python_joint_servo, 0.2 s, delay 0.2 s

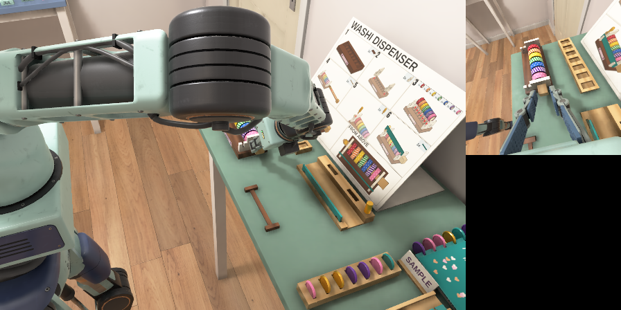R joints 42 70 51 101 -18 32 92, 522 138 64, 1 63 -78, 100 0 0, 32. Torso joints 442. Base. Camera 212 -503 672, 25 70 -67, 94 -34 0
arm.servo_j([0.733, 1.227, 0.896, 1.757, -0.317, 0.563, 1.614])
arm.gripper.move(0.032)
torso.move(0.442)
base.move(0.000, 0.000, 0.000)

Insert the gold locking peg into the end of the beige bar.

arm.servo_j([0.593, 1.023, 0.769, 1.672, -0.379, 0.687, 1.768])
